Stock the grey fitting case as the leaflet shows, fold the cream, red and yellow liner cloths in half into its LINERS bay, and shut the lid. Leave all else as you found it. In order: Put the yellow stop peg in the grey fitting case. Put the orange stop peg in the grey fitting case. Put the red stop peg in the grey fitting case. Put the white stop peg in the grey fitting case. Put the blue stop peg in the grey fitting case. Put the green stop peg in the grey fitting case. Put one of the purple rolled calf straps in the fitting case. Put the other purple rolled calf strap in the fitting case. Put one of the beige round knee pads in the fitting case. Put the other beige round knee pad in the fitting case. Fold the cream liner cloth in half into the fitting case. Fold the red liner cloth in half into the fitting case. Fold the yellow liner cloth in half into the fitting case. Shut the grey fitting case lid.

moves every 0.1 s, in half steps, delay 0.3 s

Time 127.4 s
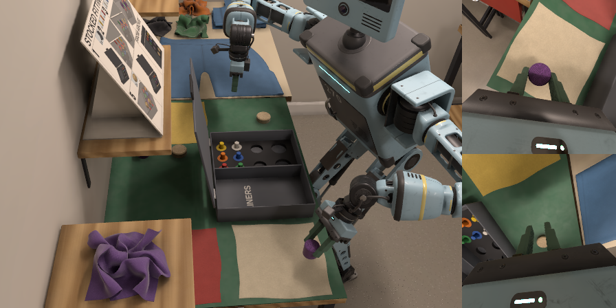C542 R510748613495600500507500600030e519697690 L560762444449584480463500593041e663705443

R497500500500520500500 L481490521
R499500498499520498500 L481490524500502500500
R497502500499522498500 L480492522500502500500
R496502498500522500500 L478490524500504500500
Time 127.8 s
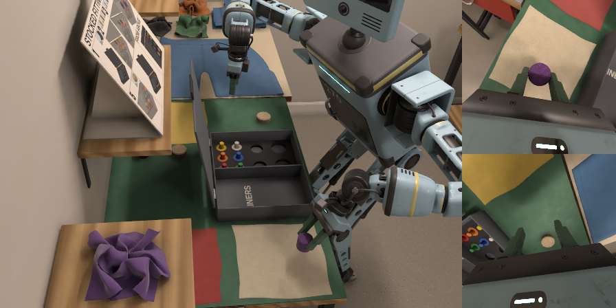C542 R509749613495600500521501598060e519697690 L556760448449584481465500594041e658705441

R496500498500522500500 L479490525
R496500498499524498500 L481492527500502500500
R496502498499526498500 L480492529500504500500
R496502498500526500500 L480492532500504500500
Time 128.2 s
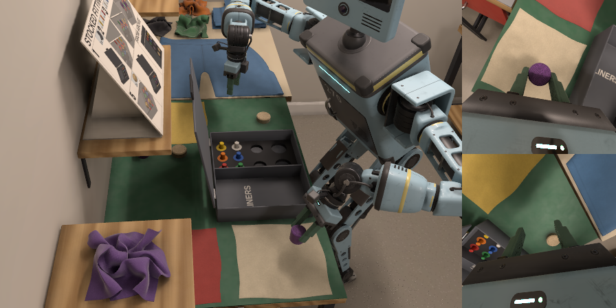C542 R508749613496600501536501593060e518698689 L551758454449584482467500595041e653706440

R496502498500528500500 L480492535501504502500
R493502498499528498500 L481494534500504500500
R493502498499530498500e500494500 L483496535500504500500e465494498
R496502498499532498500 L484496540500504500500
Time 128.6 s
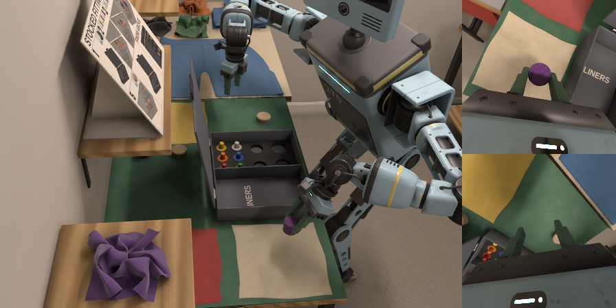C542 R507749612497600501554501584060e518698689 L547756460448584483470500595041e646706439

R496500498500532500500 L486496540500504500500
R493502498500532500500 L489500543500504500500
R493502498499532498500 L489500546
R493502498499534498500 L487500547500504500500
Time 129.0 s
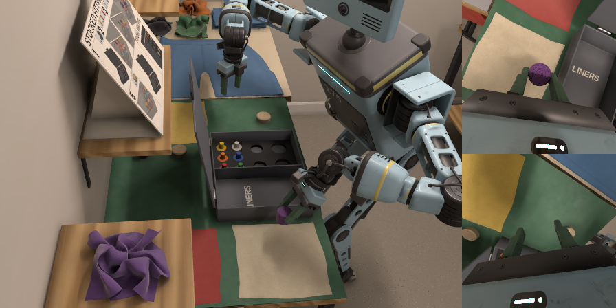C542 R506750612498600501572501570060e517697688 L543755468448584485472500596041e639706439

R493502498497536500500 L487500547
R493502498497536500500 L487500550501504502500
R493502498499536498500 L488500551501504502500
R492504496499538498500 L490500553500504500500
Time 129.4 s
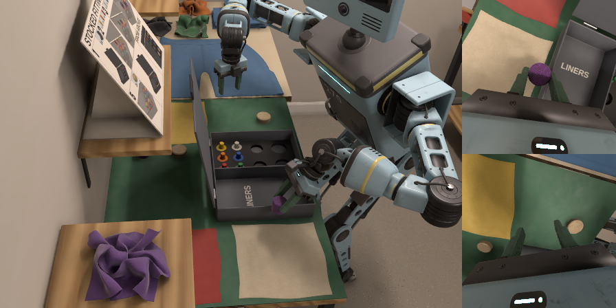C542 R505750611499600501587500549060e517697688 L540755478447584486475500597041e630707439

R490504498500538500500e497494497 L490500553500504500500e448498512
R490504498498536501500 L488500554500504500500
R492502496498534501500 L490500550500504500500
R496502498498522501500 L494500531
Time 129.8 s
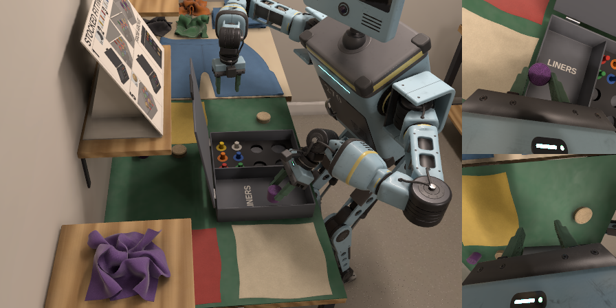C542 R503751611500600500597500523060e516698687 L537755489447584488478500598041e620708440

L498500510
hold
hold
R496502498500514500500 L495500522500502500500
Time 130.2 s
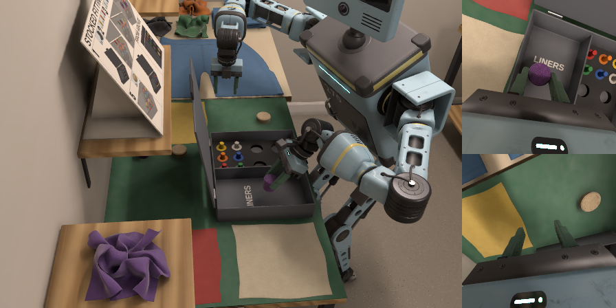C542 R501751610499600499600501499060e516697687 L535755499447584489480500598041e610708443

R490504498497530500500 L492500546
R490504498497536500500 L491500555500502500500
R490504498498536501500 L492500553500504500500e448500525
R492504496498536501500 L493500550500504500500e453498521
